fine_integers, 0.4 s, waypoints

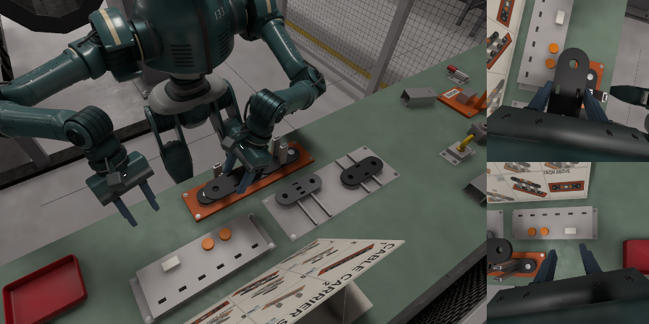R 469 -326 188, 38 9 -92, 21 -98 -1, 43. L 472 -104 151, 0 -41 -91, -100 0 0, 58. Base. Camera 861 -312 746, -55 33 -77, 52 85 -1
46914,-32569,18839,-30153,-3129,-6120,4337,47180,-10431,15123,19874,-19838,4231,5759,0,0,0

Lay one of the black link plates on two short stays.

46884,-32552,18866,-30153,-3131,-6128,4337,40692,-10380,14217,19921,-19864,4180,4600,-22,-14,0
